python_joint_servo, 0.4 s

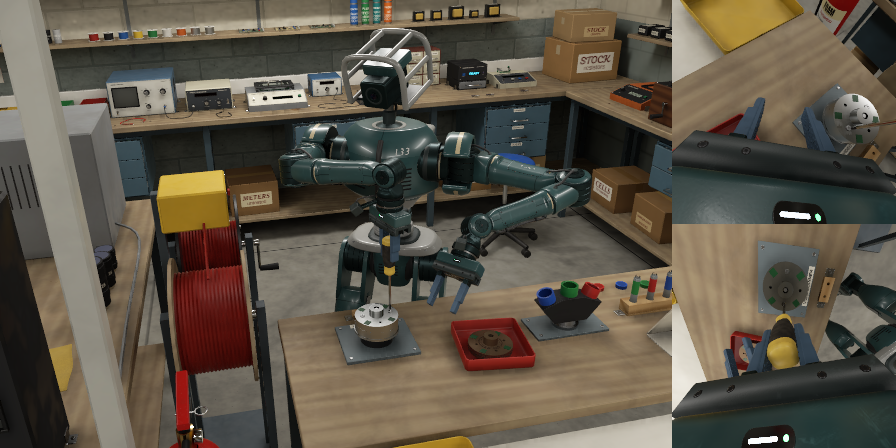R joints 100 -8 -83 64 -83 99 -66, 455 108 252, 0 0 -100, -65 -76 0, 29. L joints 90 74 -101 125 -128 45 46, 493 249 154, 66 -25 -70, -35 -94 0, 52. Torso joints 459. Base. Camera 1789 441 962, -86 -30 -42, -32 95 -3
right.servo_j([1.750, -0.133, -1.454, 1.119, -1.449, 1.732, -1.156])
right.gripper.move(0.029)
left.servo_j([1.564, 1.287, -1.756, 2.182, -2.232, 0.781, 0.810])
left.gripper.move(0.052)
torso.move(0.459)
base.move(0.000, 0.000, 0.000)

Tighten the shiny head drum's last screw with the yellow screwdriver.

right.servo_j([1.733, -0.137, -1.437, 1.116, -1.473, 1.742, -1.968])
right.gripper.move(0.000)
